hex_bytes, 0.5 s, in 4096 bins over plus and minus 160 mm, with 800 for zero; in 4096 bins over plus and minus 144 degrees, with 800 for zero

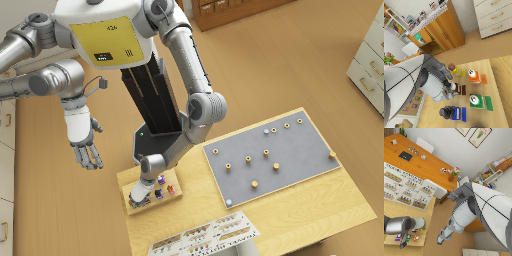R -376 706 369, 0 100 0, 5 0 -100, 104, tips 9 -10 133, 25 112 135, 7 113 135, -11 113 131. L -369 1166 342, -1 100 1, 68 0 74, 28, tips 15 -28 134, 26 -72 136, 7 -72 135, -11 -44 65. Base. Camera 1253, -11 86 50, 99 13 0

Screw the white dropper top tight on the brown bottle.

8008008008008008000008008008008008008008008008008008008007F38017FB8067FE4AABB4800800800800800800800800800800812829800800800
